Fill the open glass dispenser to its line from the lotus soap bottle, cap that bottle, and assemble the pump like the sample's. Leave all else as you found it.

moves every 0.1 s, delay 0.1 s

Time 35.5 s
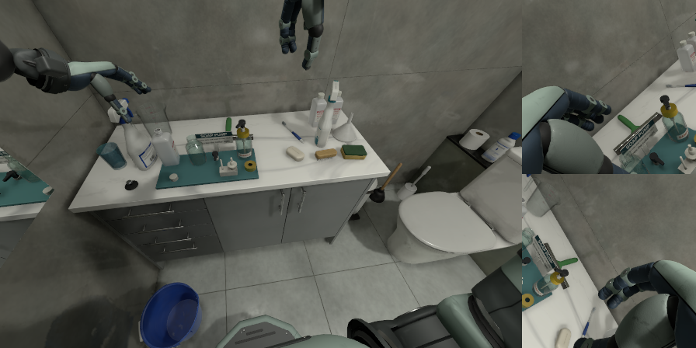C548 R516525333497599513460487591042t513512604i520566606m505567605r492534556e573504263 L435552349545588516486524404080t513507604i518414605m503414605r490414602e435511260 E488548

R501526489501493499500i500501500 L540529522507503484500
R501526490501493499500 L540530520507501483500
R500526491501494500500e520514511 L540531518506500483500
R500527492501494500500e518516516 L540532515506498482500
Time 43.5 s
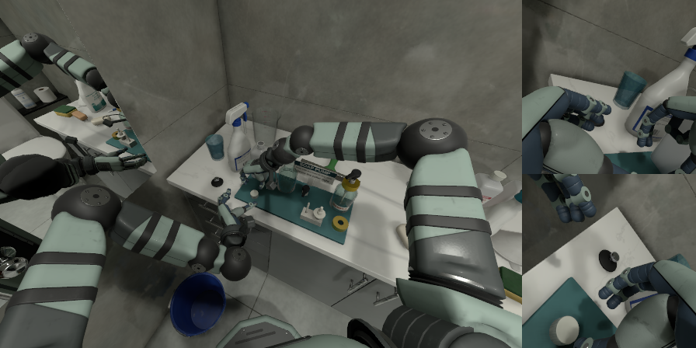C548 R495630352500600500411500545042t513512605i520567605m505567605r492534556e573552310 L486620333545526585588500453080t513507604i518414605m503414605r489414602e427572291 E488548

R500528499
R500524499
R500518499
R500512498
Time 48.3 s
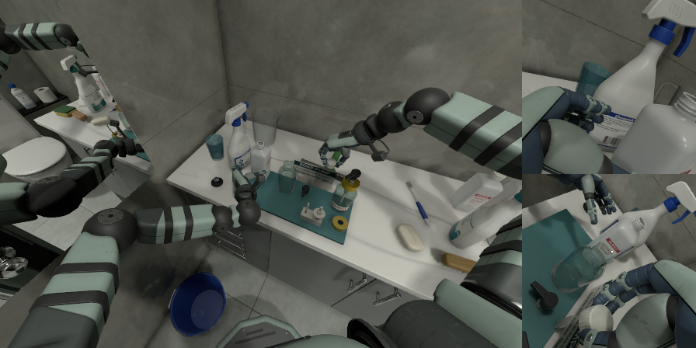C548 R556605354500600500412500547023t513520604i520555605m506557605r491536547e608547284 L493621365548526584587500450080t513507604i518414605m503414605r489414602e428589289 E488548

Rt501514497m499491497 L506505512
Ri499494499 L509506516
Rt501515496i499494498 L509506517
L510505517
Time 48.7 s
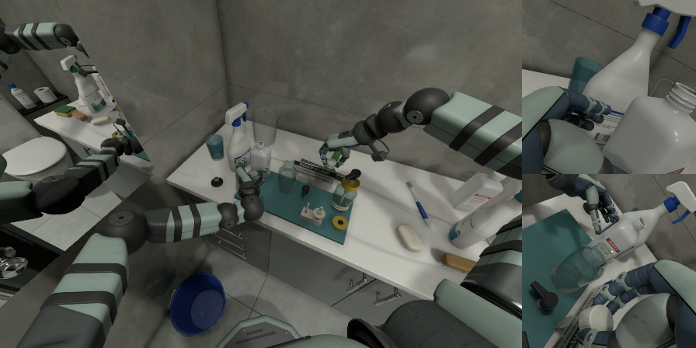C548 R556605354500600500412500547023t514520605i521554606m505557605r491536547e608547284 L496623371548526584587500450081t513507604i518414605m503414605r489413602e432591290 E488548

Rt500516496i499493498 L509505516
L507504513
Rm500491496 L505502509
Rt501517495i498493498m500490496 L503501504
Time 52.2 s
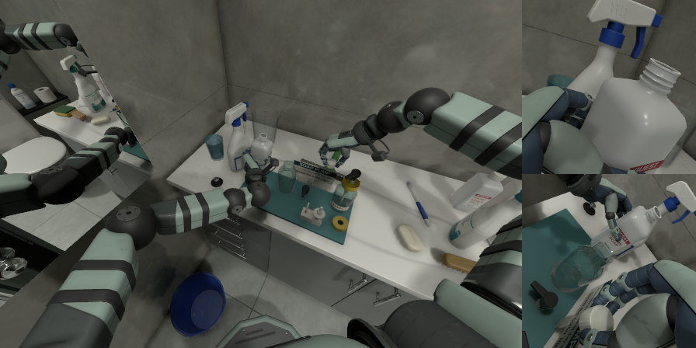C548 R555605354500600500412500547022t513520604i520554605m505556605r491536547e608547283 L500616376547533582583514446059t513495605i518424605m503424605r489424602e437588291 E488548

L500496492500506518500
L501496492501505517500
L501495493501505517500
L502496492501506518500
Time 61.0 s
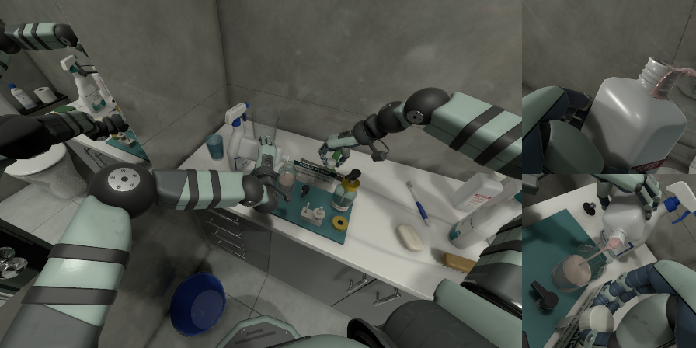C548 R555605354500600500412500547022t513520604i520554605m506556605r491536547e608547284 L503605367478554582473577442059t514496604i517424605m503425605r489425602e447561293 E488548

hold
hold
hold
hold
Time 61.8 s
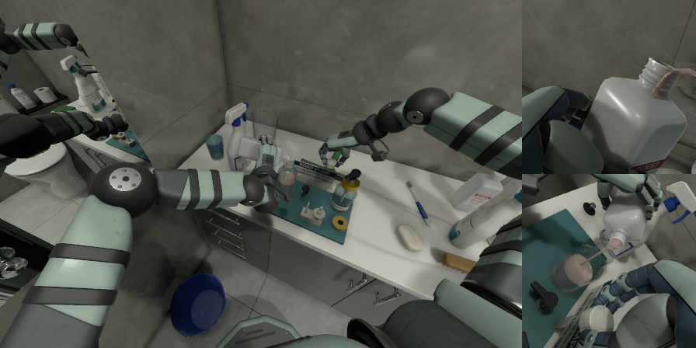C548 R555605354500600500412500547022t513520604i520554605m506556605r491536547e608547284 L503605367478553582472577443059t514496604i517424605m503425605r489425602e447561293 E488548

hold
hold
hold
hold
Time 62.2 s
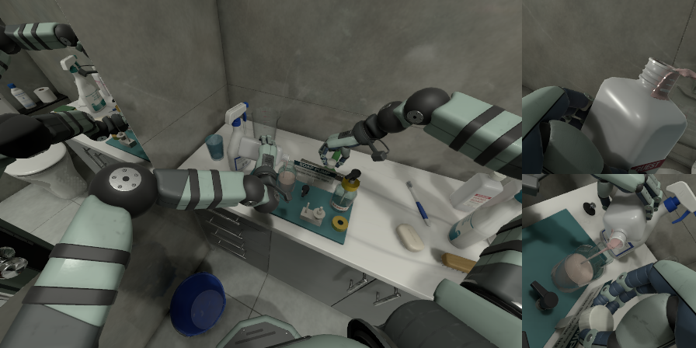C548 R555605354500600500412500547022t513520604i520554605m506556605r491536547e608547284 L503605367478553582472577443059t514496604i517424605m503425605r489425602e447561293 E488548

hold
hold
hold
hold
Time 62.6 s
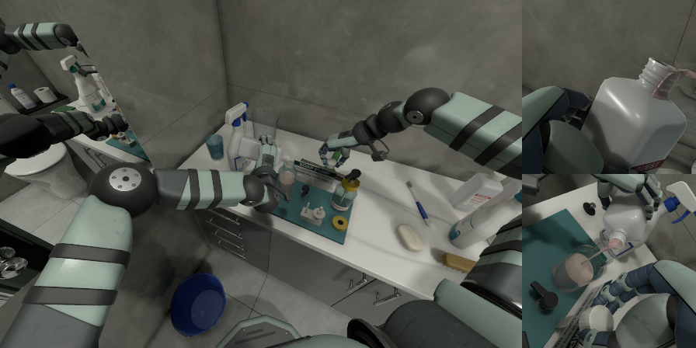C548 R555605354500600500412500547022t513520604i520554605m506556605r491536547e608547284 L503605367478553582472577443059t514496604i517424605m503425605r489425602e447561293 E488548

hold
hold
hold
hold
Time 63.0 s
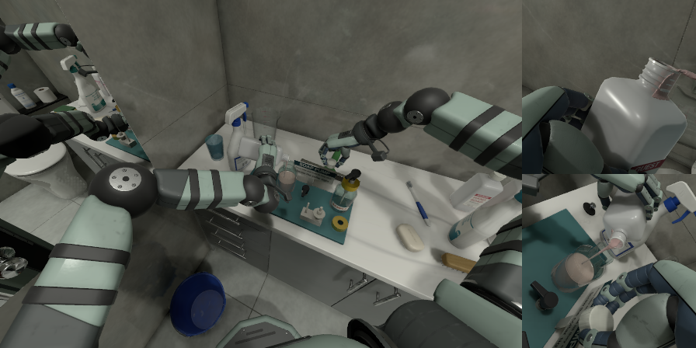C548 R555605354500600500412500547022t513520604i520554605m506556605r491536547e608547284 L503605367478553582472577443059t514496604i517424605m503425605r489425602e447561293 E488548

hold
hold
L499499498
L498501498499500497500
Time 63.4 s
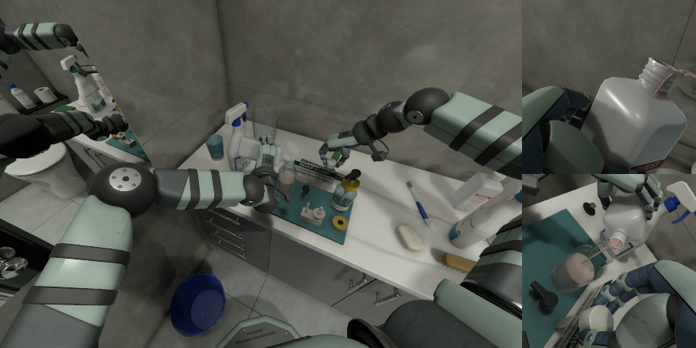C548 R555605354500600500412500547022t513520604i520554605m506556605r491536547e608547284 L503605367478553582472577443059t514495604i517424605m503425605r489425602e447561293 E488548

L497503498498500492500
L496507499497500488500
L496509499497500485500
L495508499496500483500
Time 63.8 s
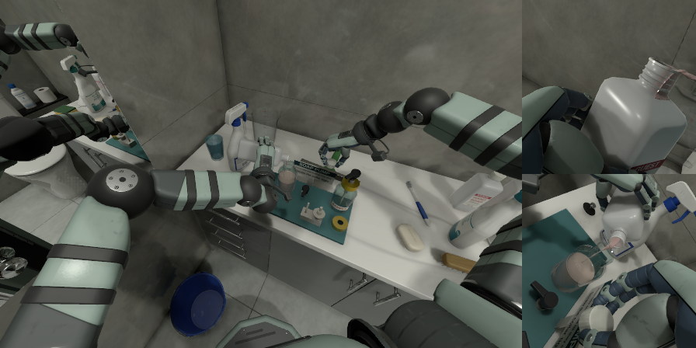C548 R555605354500600500412500547022t513520604i520554605m506556605r491536547e608547284 L503607367483557581480578441059t514495604i517424605m503425605r489425602e445562293 E488548

L495505500496500482500
L495504500496500483500
L496505499496500483500
L497504498496500483500
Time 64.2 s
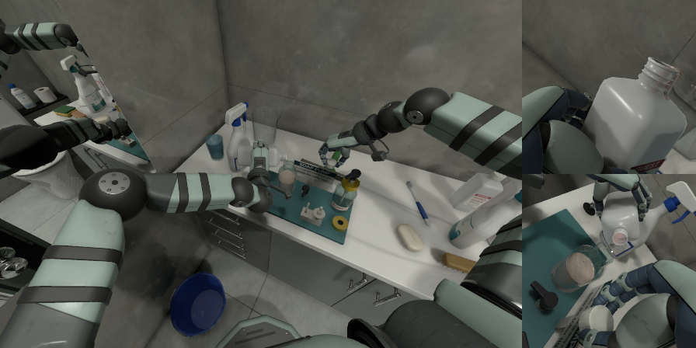C548 R555605354500600500412500547022t513520604i520554605m506556605r491536547e608547284 L502610368498564577499577436059t514495604i517424605m503425605r489425602e441564293 E488548

L497503499496500483500
L498501499496500482500
L499500499496500482500e488512500
L500502500497499482500
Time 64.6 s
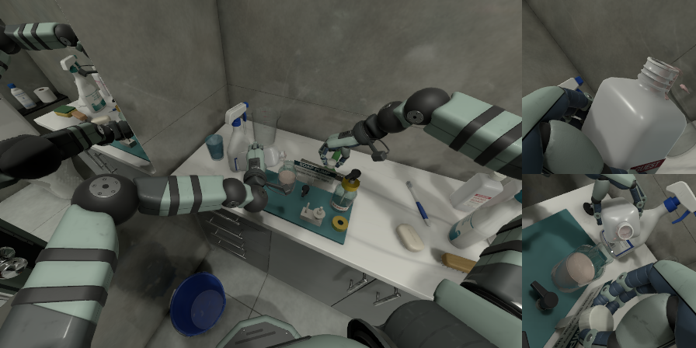C548 R555605354500600500412500547022t513520604i520554605m506556605r491536547e608547284 L501612368514567573518571432059t514495604i517424605m503425605r489425602e436567293 E488548

L499504503498497482500
L498505505498496483500
L497505505498496483500
L497505504498496483500
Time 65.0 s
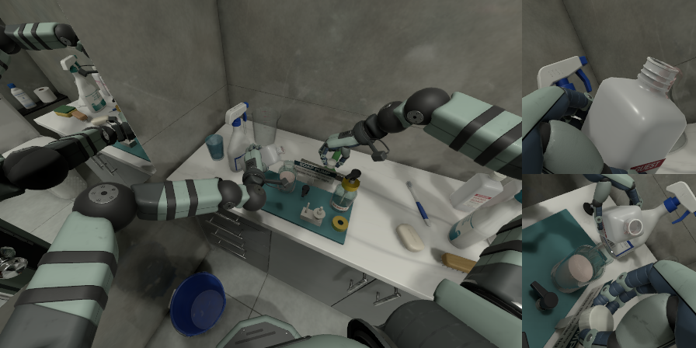C548 R555605354500600500412500547022t513520604i520554605m506556605r491536547e608547284 L502614369529564571537561430059t514495604i517424605m503425605r489425602e433573293 E488548

L497504505499496483500
L497505505499496483500
L497505504498496483500
L497505505498496483500
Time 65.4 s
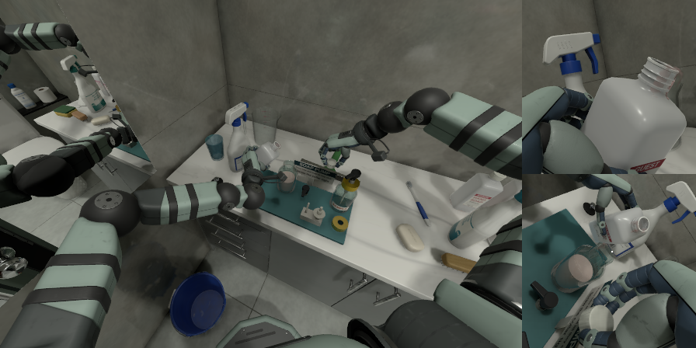C548 R555605354500600500412500547022t513520604i520554605m506556605r491536547e608547284 L502616372540557572555548431059t514495604i517424605m503425605r489425602e433578292 E488548

L497505505498497482500
L497505505499497482500
L497504505499496483500
L497504505498496483500
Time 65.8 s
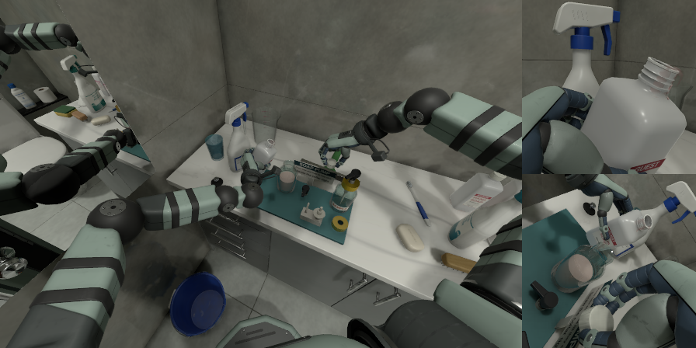C548 R555605354500600500412500547022t513520604i520554605m506556605r491536547e608547284 L501619375551546573570528434059t514495604i517424605m503425605r489425602e432586291 E488548

L497505505498496483500
L496505505498496483500
L498504504498497484500
L498502502499498490500
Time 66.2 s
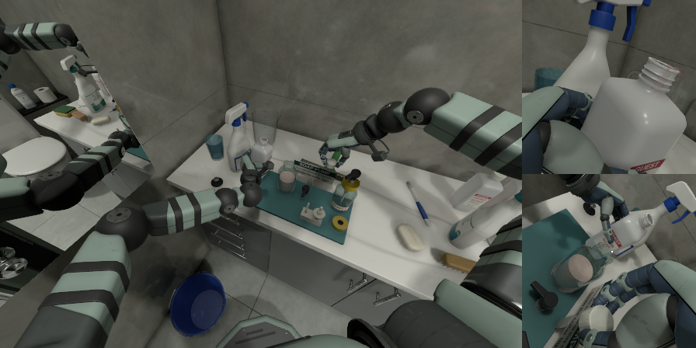C548 R555605354500600500412500547022t513520604i520554605m506556605r491536547e608547284 L500620377556536574577510437059t514495604i517424605m503424605r489425602e433590290 E488548

L499500500500499496500
hold
hold
hold
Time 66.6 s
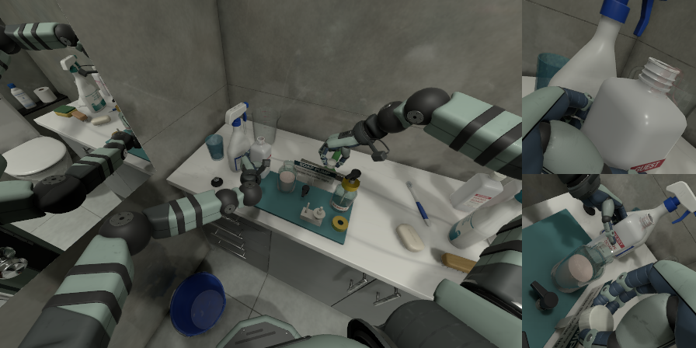C548 R555605354500600500412500547022t513520604i520554605m506556605r491536547e608547284 L500621378558532575579502439059t514495604i517424605m503424605r489425602e433592290 E488548

hold
hold
hold
hold
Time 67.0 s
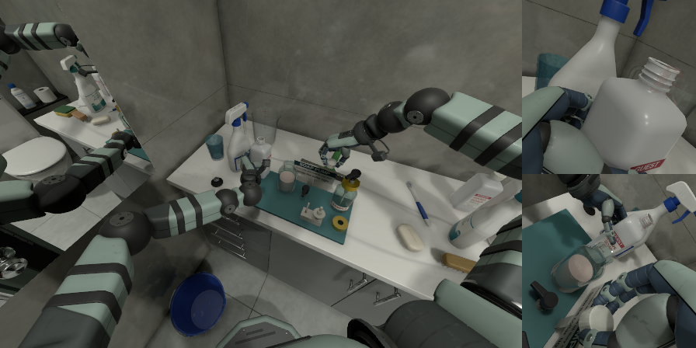C548 R555605354500600500412500547022t513520604i520554605m506556605r491536547e608547284 L500621378558532575579502439059t514495604i517424605m503424605r489425602e433592290 E488548

hold
hold
hold
hold
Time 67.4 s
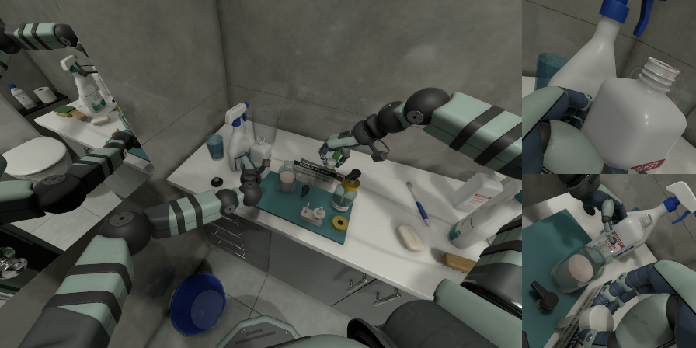C548 R555605354500600500412500547022t513520604i520554605m506556605r491536547e608547284 L500621378558532575579502439059t514495604i517424605m503424605r489425602e433592290 E488548

R491496505500497500500 L500504498502499499500
R482493512500495500500 L500509498504498498500
R472490519500492500500 L500510498504498498500
R465489522500489500500 L498507499
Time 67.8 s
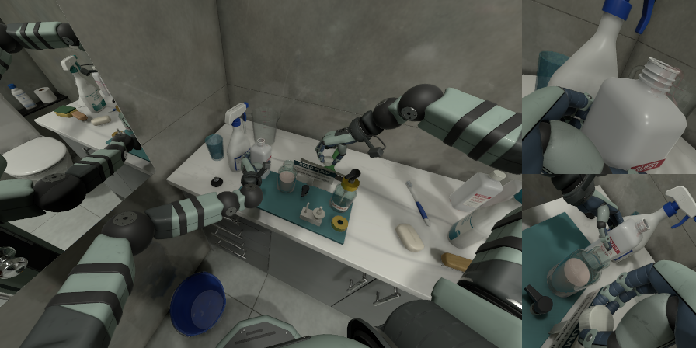C548 R552603357500600500410500544022t513520604i520554605m506556605r491536547e604545287 L500623378557529577580503440058t514495604i517424605m503424605r489425602e434593290 E488548

R459489522500487500500 L499505498
R456489522500486500500t501518495i499494499 L499504498
R455489520500486500500 L500503498
R455489519501487501500 L499503498
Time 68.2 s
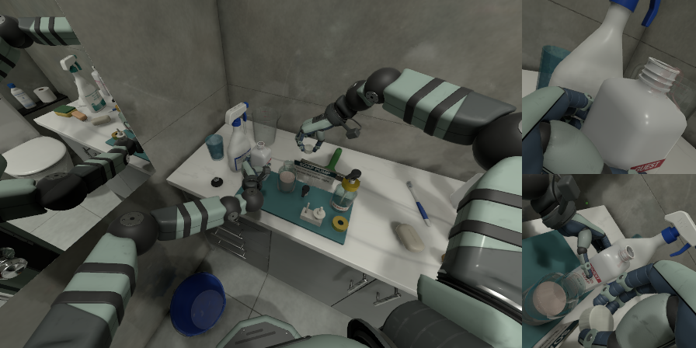C548 R537599367500600499404501527022t513520604i520554605m506556605r491536547e587541298 L500626378557527578580503440058t514495604i517424605m503424605r489425602e436593290 E488548

R454490517501487501500 L499503498
R454492516500487501500
R453493513500487500500
R455495510500488500500e436525514
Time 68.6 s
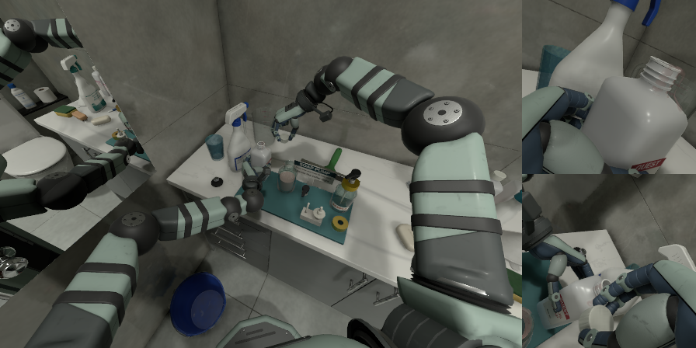C548 R518595375500600500400500508023t513520604i520554606m506556605r491536547e564542308 L500626378557527578580503440058t515495604i518424605m503424605r490425602e436593290 E488548

R462496505501489500500e446527509
R472497500501492501500e460524505
R485497498e477515502 Lt499470495i499517499m500511499
R495499498500499500500e491509501
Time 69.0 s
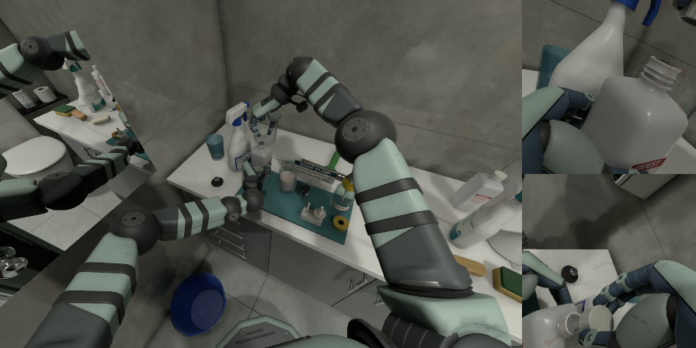C548 R503593378500600500400500492023t513520604i520554606m506556605r491536547e544550312 L501626378557527578580503440058t515495604i518424605m503424605r490425602e437593290 E488548

R501500498500500500500e498505501
Re499504501
hold
hold
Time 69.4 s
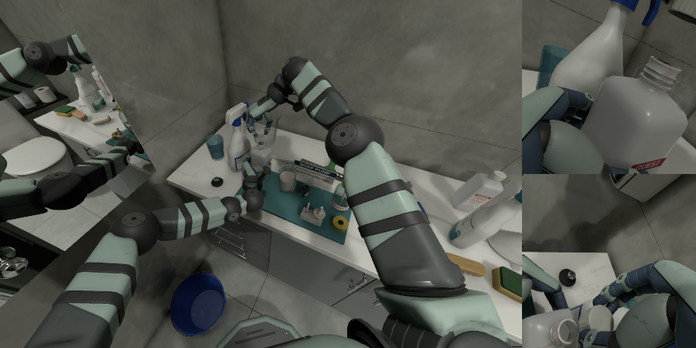C548 R501593378500600500400500491023t513520604i520554606m506556605r491536547e541552312 L501626378557527578580503440058t515495604i518424605m504424605r490425602e437593290 E488548

hold
R501499497
R501500496
R501500496
